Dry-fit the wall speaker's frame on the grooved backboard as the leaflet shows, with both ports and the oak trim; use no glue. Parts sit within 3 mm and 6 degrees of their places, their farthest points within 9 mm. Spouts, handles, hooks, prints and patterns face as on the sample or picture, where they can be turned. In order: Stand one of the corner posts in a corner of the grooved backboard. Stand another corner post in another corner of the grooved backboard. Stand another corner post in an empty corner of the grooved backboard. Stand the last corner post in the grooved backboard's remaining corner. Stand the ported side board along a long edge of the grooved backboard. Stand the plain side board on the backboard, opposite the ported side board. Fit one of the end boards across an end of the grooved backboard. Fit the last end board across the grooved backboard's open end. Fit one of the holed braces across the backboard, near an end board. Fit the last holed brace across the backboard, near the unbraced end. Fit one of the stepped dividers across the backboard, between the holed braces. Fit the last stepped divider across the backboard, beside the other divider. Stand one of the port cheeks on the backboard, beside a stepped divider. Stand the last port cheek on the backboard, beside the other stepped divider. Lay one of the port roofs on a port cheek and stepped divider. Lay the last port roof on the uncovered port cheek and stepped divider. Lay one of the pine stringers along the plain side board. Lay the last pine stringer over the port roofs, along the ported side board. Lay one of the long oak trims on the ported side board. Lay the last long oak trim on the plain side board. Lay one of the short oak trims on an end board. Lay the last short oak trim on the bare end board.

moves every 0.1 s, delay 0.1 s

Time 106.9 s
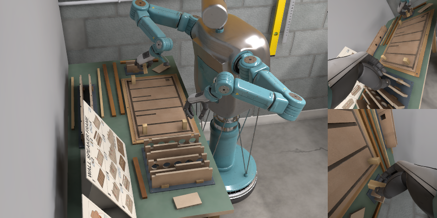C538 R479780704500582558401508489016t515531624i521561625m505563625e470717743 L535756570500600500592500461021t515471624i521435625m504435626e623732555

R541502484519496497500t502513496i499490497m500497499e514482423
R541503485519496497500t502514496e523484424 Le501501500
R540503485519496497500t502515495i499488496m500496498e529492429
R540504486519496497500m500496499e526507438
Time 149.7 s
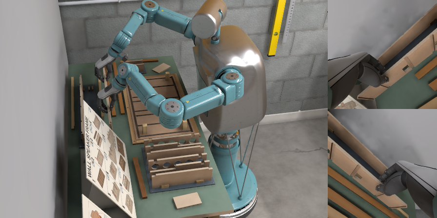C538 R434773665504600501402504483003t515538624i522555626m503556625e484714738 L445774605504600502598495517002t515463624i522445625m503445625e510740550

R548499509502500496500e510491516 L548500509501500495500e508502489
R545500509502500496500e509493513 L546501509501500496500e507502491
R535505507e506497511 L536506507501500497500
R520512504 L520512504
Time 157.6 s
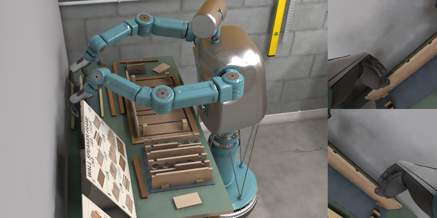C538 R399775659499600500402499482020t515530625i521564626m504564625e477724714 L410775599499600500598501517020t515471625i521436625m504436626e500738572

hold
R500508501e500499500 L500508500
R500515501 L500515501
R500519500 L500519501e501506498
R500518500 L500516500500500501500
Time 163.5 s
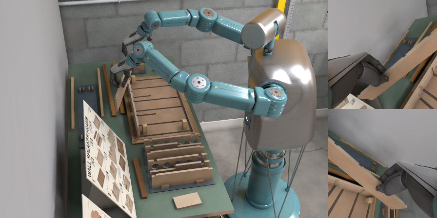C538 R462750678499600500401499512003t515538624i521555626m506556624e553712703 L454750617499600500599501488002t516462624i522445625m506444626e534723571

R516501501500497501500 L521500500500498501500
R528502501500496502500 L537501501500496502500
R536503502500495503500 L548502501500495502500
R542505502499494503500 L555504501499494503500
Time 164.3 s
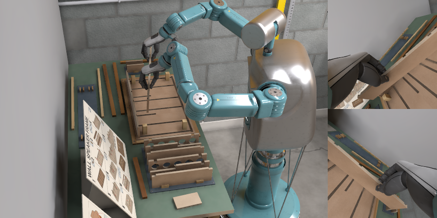C538 R490753679491600498400491498003t515538624i521555626m506555624e571710732 L491752618490600499599510502002t516462624i522445625m506444626e534729550

R543505502500493502500e527504527 L558504502499494502500e503477498
R544507501499494502500e527506525 L557506502499493502500e504468503
R543510501499494503500e527508523 L556509503499493502500e504467510
R540518501500494503500 L554517503499494502500e505467515
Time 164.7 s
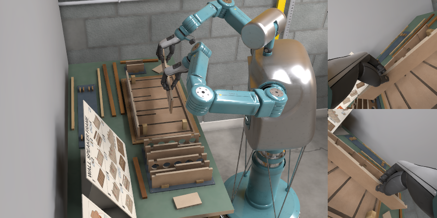C538 R508756680486599496402486489003t515538625i521555626m504555625e583712743 L514755619486599497598514511002t516462624i522445625m506444626e535718551

R536528501500494502500 L548526503499494502500t505465482m499515492e505471523
R527538501500496501500 L536537502500495502500
R518543501500498500500 L524543501500497501500e503486524
R508539500500499500500 L512539500m503513493e505483520
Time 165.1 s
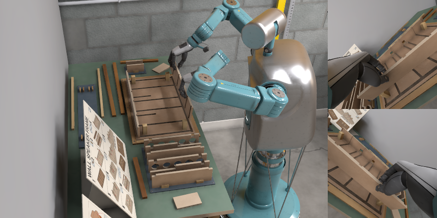C538 R519768680484599495403483483003t515538625i521555626m504556625e589718748 L529767620483598496597517517002t515462624i522445625m501444626e536713558

R504528500 L504527499e505487515
R501515500 L501515499e502496507
hold
L500500500
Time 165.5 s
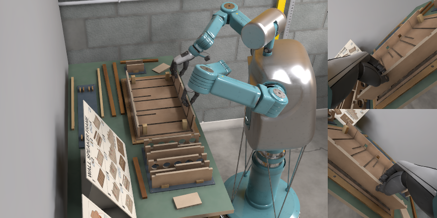C538 R520778680483599495403483482003t515538625i521555626m504555625e589724750 L531777620483598496597517517002t516462624i522445625m504444626e537708564

hold
hold
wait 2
R500503500 L500503500m501514492
R500507500 L500507500
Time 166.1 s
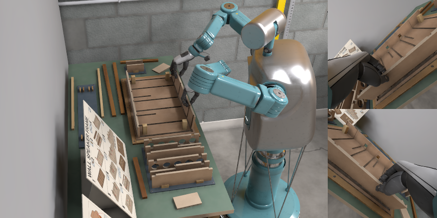C538 R520778680484599495403483482003t515538625i521555626m504555625e589724750 L531777620483599496597517517002t516462624i522445625m504444626e537708564

R500509500 L500508500
R500507500 L500507500t504466483m498515492
R502504500 L502504500
R503502501 L503502500
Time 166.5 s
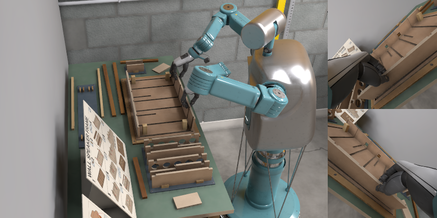C538 R520781680484599495403483482003t515538625i521555626m504556625e588725750 L531780620483599496597517517002t515462624i522445625m503444626e537710565

R499501501501500497500 L500500499500499497500t505465482i498521489m503512493
R495501500501500493500 L496500499501499493500
R493501502502500491500 L493500500502499491500
R493501503502500491500 L492501502502500492500
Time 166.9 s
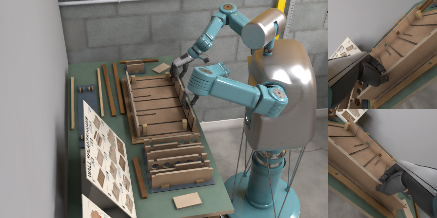C538 R520781680488599496403487482003t515538625i521555626m504556625e587724749 L531781620488599496598513518003t515462624i521445625m503444625e536710563

R495501503502500494500 L495501502502500494500i498522489m501514493
R497501502 L497502501
R499502501502500499500 L499503500
L500504500501500500500
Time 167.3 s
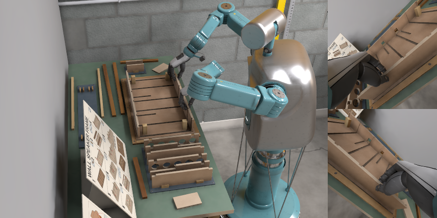C538 R518782680496600498402496481003t515538625i521555626m504555625e584722747 L529782620496600499598504518002t515462624i523445625m502444625e536712559

R499502500 L500504499
R499502500 L500503499
R500502500 Lt504465483i497521490m503513494
hold
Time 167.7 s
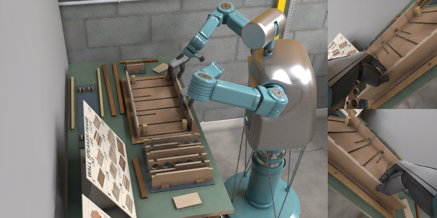C538 R518782680496600499402496481003t515538625i521555626m504555625e583722746 L529782620496600500598504518002t516462624i523445625m502444625e536712558

hold
Lt504466483i499523488m503514493
hold
hold
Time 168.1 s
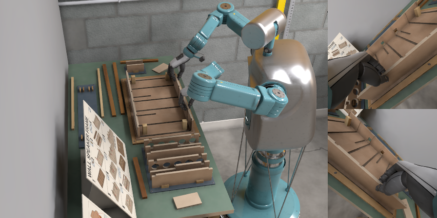C538 R518782680496600499402496481003t515538625i521555626m504555625e583722746 L529782620496600500598504518002t515462624i520444625m503444626e536712558

Li497522489m499515492
L500503500500500500500
hold
Lm504513493
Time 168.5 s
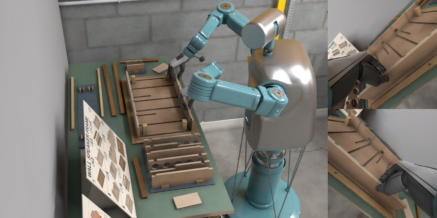C538 R518782680496600499402496481003t515538625i521555626m504555625e583722746 L529782620496600500598504518002t515462624i522445625m500444625e536713558

R500503500
R501505500500501501500 L501505499
R501506500 L501507500500500501500t502466483m500515493
R501506500500500500500 L501507500
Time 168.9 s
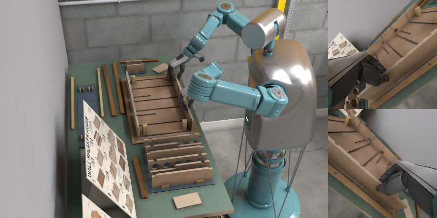C538 R518782680495600499402495482002t515538625i521555626m504556625e583723746 L529783620496600500598504518002t516462624i522444625m505444626e536713558

R500506500 L500506500
L500505499
hold
hold
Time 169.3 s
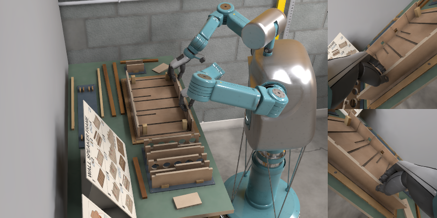C538 R518783680495600499402495482002t515538625i521555626m504556625e583723746 L529783620495600501598505518002t514462624i522445625m500444626e536713558

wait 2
R500502501500500500500 L500502499
R501501500t505528488i499478490m501492496 L500501500500500500500t502474488i498517492m504512494
R500500500t501510497i500492497m500497499 L500500500t500491497i499506498m502504498
Rt500499500i500501500m500501500e500495499 Lt500501500i501500500m499500500
Rt500499500i500501500 Lt500501500i501499500m499499500
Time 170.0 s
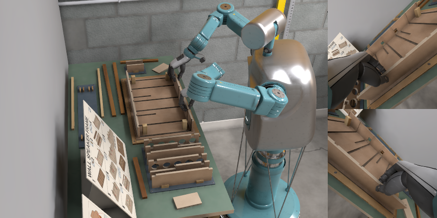C538 R518783680495600499402495482005t515536625i521556626m504556625e583722746 L529783620495600501598505518005t514464625i521444625m501443626e536713558

Rt500499500i500502500m500502500 Lt500501500i501498500m499498500
Rt500499500i500502500m500502500 Lt500501500i500498500m500498500
Rt501495499i500507499m500506499 Lt500505500i500494500m500494499
Rt501494499m500506500 Lt501507499i500494500m502494499
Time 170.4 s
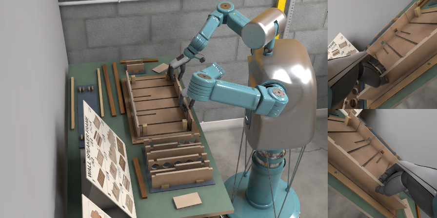C538 R518783680495600499402495482011t515534625i521559626m504560625e583722746 L529783620495600501598505518011t514466625i522440625m500440626e536713559

Rt500496499m500504500 Lt501504500i500497500m503496500
Rt500499500i500501500
Lm502500500
hold
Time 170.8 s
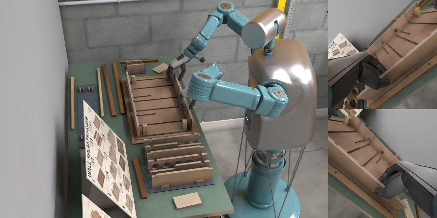C538 R518783680495600499402495482018t515530624i521563626m504564625e583722746 L529783620495600501598505518018t515470625i522437625m504436626e536713559

hold
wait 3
R500491500 L500491500
R502481502500499500500t500499500i500501500m500501500 L500481497500501500500i499499500m500499500
R510473512500494500500 L498478485499506501500
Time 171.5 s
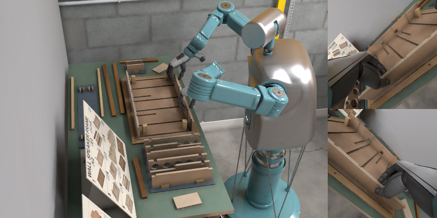C538 R519779680495600499402495481019t515530624i521564626m504564625e585720747 L529779620495600501598505517019t515470625i521437625m504436625e537711557

R518470524500489499500e519498510 L496483471499512500500i500499500e512489453
R526472534501485499500e550505522 L493489460500517500500e519496434
R530476540501482499500e556511522 L492495455500519499500e526505426
R532479542500480498500 L493498453499520499500e534512425
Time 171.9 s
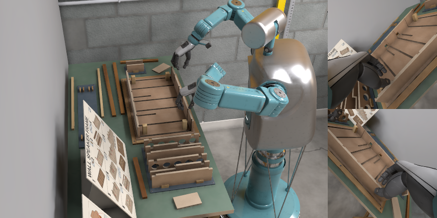C538 R528768693496600499407496462020t515529624i521564626m504564625e603722755 L527774605495600501600505496019t515470625i521436625m504435625e544709533

R531478542501480498500 L493498453499520500500e542517429
R531479541501481498500 L492498453499520500500
R529480538501482498500 L492498453499520499500
R523485531501485497500 L492499453499520499500
